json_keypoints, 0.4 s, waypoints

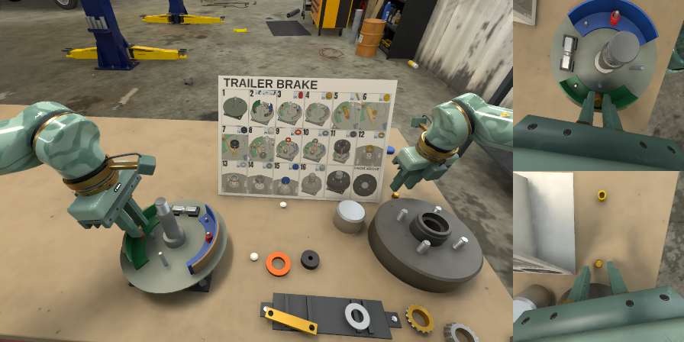R 522 -466 867, 16 0 -99, -1 -100 0, 31. L 494 150 910, -4 -18 -98, -96 29 -1, 15. Base. Head -12 42. Camera 183 -17 1298, 73 -15 -67, -21 -98 0
{"right": {"points": [502.8, -465.0, 985.4, 521.9, -440.3, 866.8, 521.3, -491.0, 867.0]}, "left": {"points": [499.6, 171.5, 1028.4, 477.7, 155.3, 910.3, 510.7, 145.1, 910.6]}, "base": [0.0, 0.0, 0.000], "head": [-0.208, 0.735]}

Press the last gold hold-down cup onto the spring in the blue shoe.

{"right": {"points": [508.3, -464.7, 952.6, 527.4, -439.9, 834.0, 526.7, -490.6, 834.2]}, "left": {"points": [499.4, 171.4, 1030.8, 481.3, 154.1, 912.8, 506.5, 146.3, 913.0]}, "head": [-0.207, 0.735]}
